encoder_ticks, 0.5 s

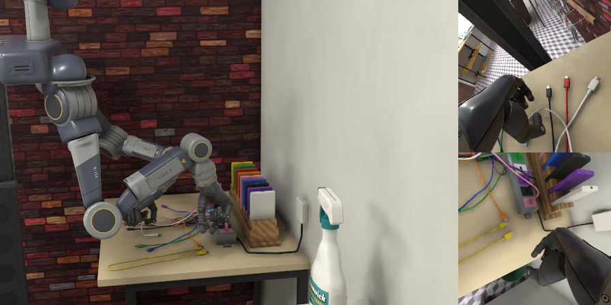R joints 57 23 -54 105 21 -101 -23, 415 -273 103, -28 -26 -92, 84 40 -37, 10, tips 15 29 124, 15 64 125, 7 44 74, -10 40 66, -21 39 59. L joints 14 40 -80 77 -107 102 66, 288 15 20, 0 0 -100, 100 7 0, 14, tips 18 -27 107, 17 -67 108, 6 -44 74, -10 -40 66, -21 -39 60. Torso joints 645. Base. Camera -71 -1752 739, 34 91 -26, 94 -35 -1
2692,2311,1429,3242,2290,902,1785,10,15,29,124,15,64,125,7,44,74,-10,40,66,-21,39,59,2208,2508,1133,2919,835,3204,2802,14,18,-27,107,17,-67,108,6,-44,74,-10,-40,66,-21,-39,60,645,0,0,2048

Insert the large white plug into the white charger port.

2692,2311,1429,3242,2289,902,1785,10,14,30,125,15,65,125,7,44,74,-10,40,65,-21,39,59,2230,2494,1221,2923,867,3135,2986,14,18,-27,106,17,-68,107,6,-44,74,-10,-40,66,-21,-39,59,645,0,0,2048
